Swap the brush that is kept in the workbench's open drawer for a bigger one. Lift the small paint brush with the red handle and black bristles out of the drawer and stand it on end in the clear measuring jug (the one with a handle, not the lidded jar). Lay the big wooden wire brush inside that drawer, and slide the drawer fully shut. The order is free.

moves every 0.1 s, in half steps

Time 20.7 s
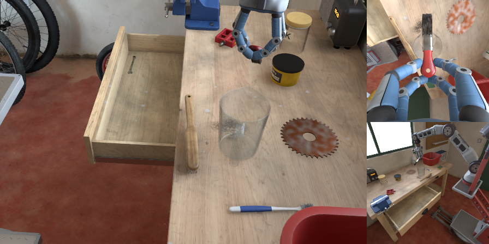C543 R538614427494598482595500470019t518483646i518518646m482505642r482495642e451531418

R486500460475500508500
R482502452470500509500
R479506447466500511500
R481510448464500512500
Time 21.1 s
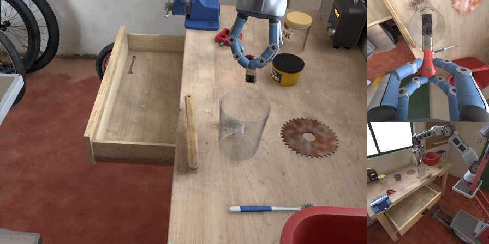C543 R534614416488592462595500470019t518483646i518518646m482505642r482495642e452533419

R486526460464500512500
R491542477464500512500
R500564503464502512500
R508576525467502512500t500515494i500478491m500493496r500507496
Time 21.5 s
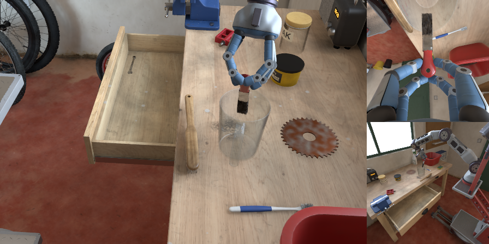C543 R532622411481578440595500470019t518483646i518518646m482505642r482495642e457542424

R512584539468500510500t500509497i500486495m500500501r500500501
R511580537470500509500
R509572530475500508500m500499500r500501500
R508564519485500506500t500513496i500483494m500495498r500504498
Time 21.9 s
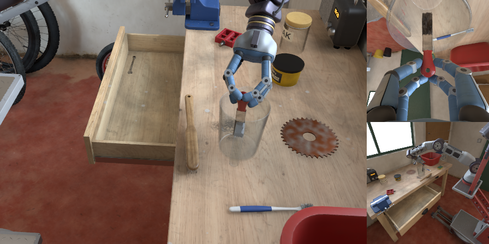C543 R534639417476562425595500469020t518482647i518518646m482507643r482493643e466564435

R504550508492498504500t500515494i500480492m500493496r500507496
R502538501t500517493i500477491m500490495r500510495
R500528500t500518492i500474489m500488494r500512494
R500524500t500515494i500479492m500490495r500510495
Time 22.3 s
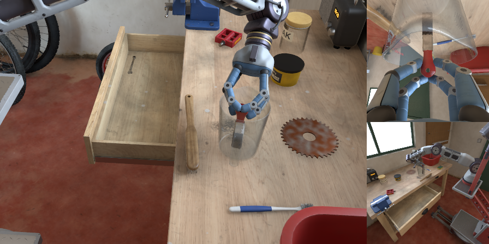C543 R534647418476559423595500470020t518483647i518518646m482506642r482494642e468572437

R500514500t500505499i500493498m500497499r500503499
Rt500499500i500501500m500501500r500499500
Rr500499500
Rt500499500i500501500m500501500r500499500
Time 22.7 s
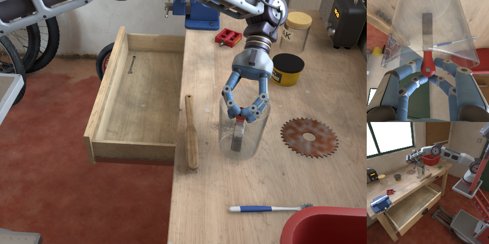C543 R534649418476559423595500470024t518481647i518520647m482507643r482493643e469573437

Rm500501500r500499500
Rt500497500i500502500m500503500r500497500
Rt500493499i500507499m500511501r500489501
Rt500492499i500508500m500514503r500487503
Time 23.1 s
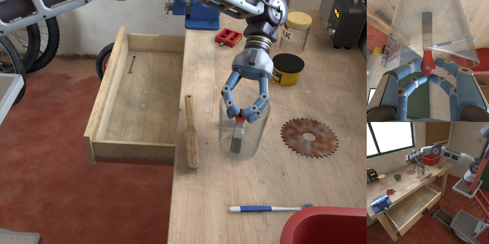C543 R534649418476559423595500470030t518477647i518523647m482511643r482489643e469573437

Rt500497500i500505500m500512503r500488503
Ri500500501m500508502r500492502
Rt500502500i500498500r500495501
Ri500497500m500503501
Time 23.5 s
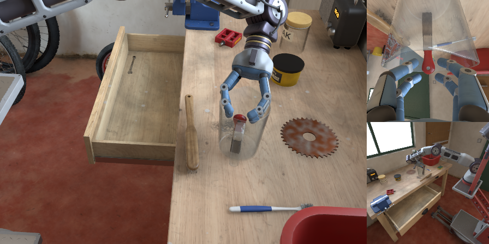C543 R534649418476559423595500470036t518475647i518526647m482524646r482476646e469573437

hold
Ri500499500
R500498500t500499500i500501500m500502500r500498500
R500484500
R500466500t500498500i500502500m500502500r500498500
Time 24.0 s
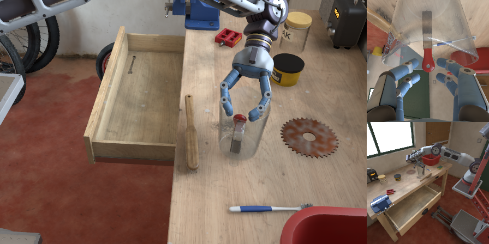C543 R534647418476559423595500470036t518474647i518526647m482526647r482474646e468572437

R497452500504500498500t500495500i500505500m500505500r500495500
R494444501510498498500t500493500i500507500m500507500r500493500
R483436502518494494500
R468434505528490492500m500503500
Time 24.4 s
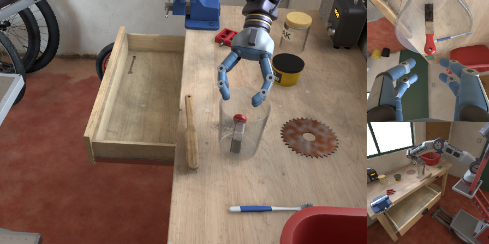C543 R532635419480566428596500473049t518467647i518532647m482532647r482468646e464559435

R446444510534488489500
R429464514536488491500
R419490514536488491500
R419514514536488494500
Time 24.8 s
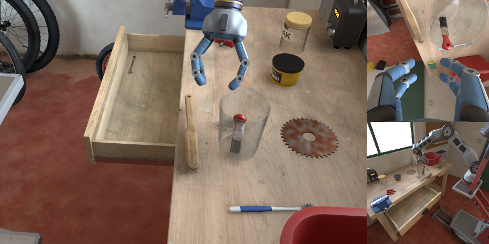C543 R517630422491584446598499482050t518467647i518533647m482533647r482467646e448532429

R425536513538488495500
R434552511538488495500
R448566507538488495500
R462578505538488498500
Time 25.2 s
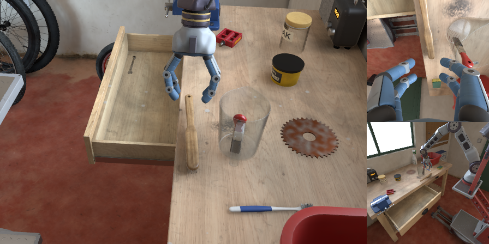C543 R504642425498595470600500491050t518467647i518533647m482533647r482467646e438520422

R482584500538488498500
R498584499538488498500
R511578496534488497500
R517570496528490497500
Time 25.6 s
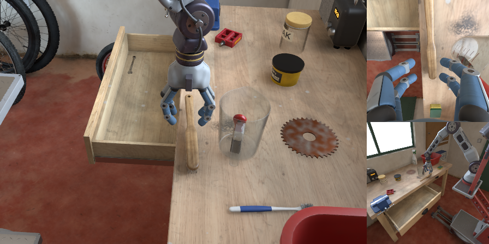C543 R504659425500600495600500500050t518467647i518533647m482533647r482467646e443523416

R515556497517494498500
R513542497507498501500
R506522499
hold
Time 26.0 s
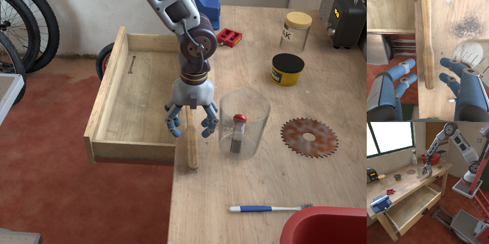C543 R506667425500600500600500501050t518467647i518533647m482533647r482467646e449529414

hold
hold
hold
R502516504500498500500t500503500i500496500m500497500r500503500
R505534507500496500500t500504499i500494499m500495499r500505499
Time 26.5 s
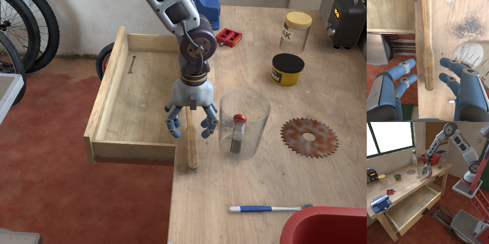C543 R506669425500600500600500502047t518468647i518531647m482531647r482468646e450529415

R505540507500496500500t500511498i500484496m500484496r500516497
R502534504500496500500t500502500i500498500m500498500r500501500
R502528501t500502501i500499501m500499501r500501501
R502522501t500503501i500499502m500499502r500501502
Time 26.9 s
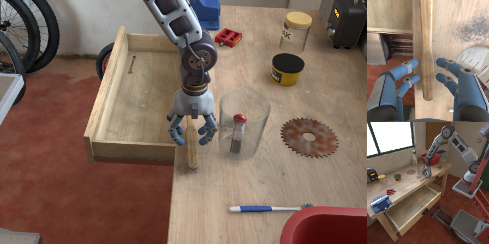C543 R507676426500600500600500504036t518473646i518525646m482525646r482474646e454534416

R500512500t500508501r500507501
Rt500505500i500495500m500496500r500504500
Rt500505500i500495500m500495500r500505500
Rt500505498i500493498m500493498r500507498
Rt500514495i500481493m500481493r500519493
Rt500521491i500470486m500471487r500530486
R500496500t500523490i500467484m500468485r500532485
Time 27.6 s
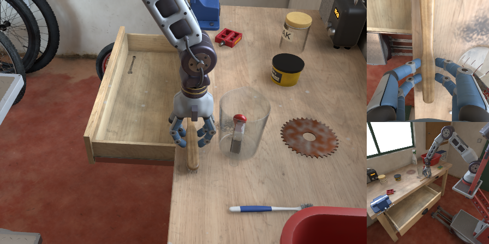C543 R507677426500600500600500504024t519481646i518521646m482521646r482480646e455535416

R497480503m500469485r500531485
R491464508
R473460530
R457466555
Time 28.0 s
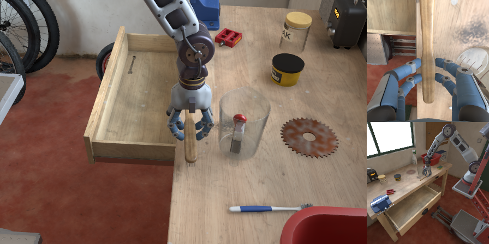C543 R504671428500600500600500504024t519481646i518521646m482520646r482481646e450531417

R444482575500502500500
R442498584500504500500
R443514588
R448524589500504500500
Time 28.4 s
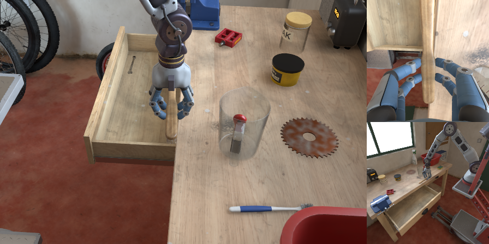C543 R492670445501600500600499503024t519481646i518521646m482520646r482481646e444527427

R451534589
R455540587502504501500
R456546585
R459550585500504500500
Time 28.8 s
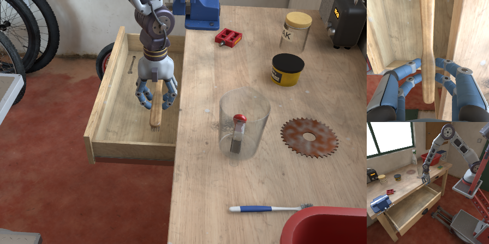C543 R482678463500600500600500500024t519481646i518521646m482520646r482481646e443532441

R462554585500504500500
R464558582
R464562576502502501500
R465566575503504500500
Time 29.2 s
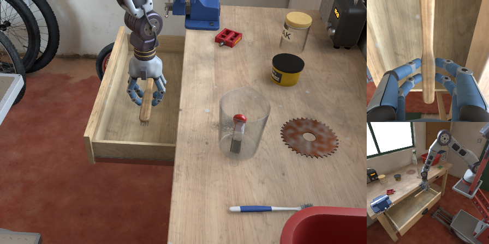C543 R474691481500600500600500498024t519481646i518521646m482520646r482481646e442542456

R468572567
R472578560500502500500
R480574540500502500500
R488566524
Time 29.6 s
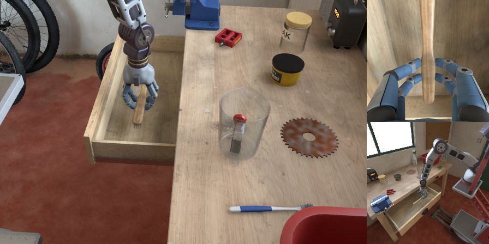C543 R468707493500600499600500496024t519481646i518521646m482520646r482481646e442556468

R495550509
R497536503t500517493i500475489m500476490r500524490
R500522500t500506498i500491497m500491497r500508497
R502516501t500499500i500500501m500500501r500500501
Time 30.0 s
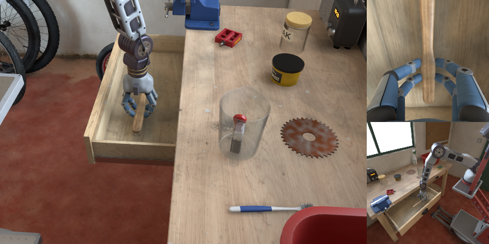C543 R467715494500600500600500495024t519481646i518521646m482521646r482480646e444563471

R500510500i500501500m500501500r500499500
hold
Rt500500499i500500499m500500499r500500499
Rt500498500i500502500m500502500r500498500
Rt500493500i500506500m500507500r500493500
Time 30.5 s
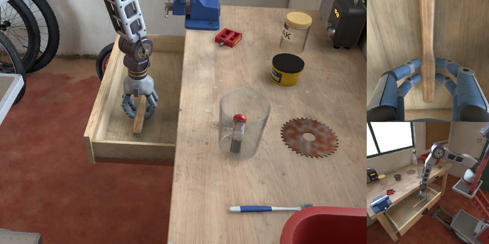C543 R467716494500600500600500495029t519478646i518523647m482523646r482478646e444564471

Rt500490500i500509500m500509500r500491500
Rt500493500i500506500m500506500
hold
R500490500r500499500
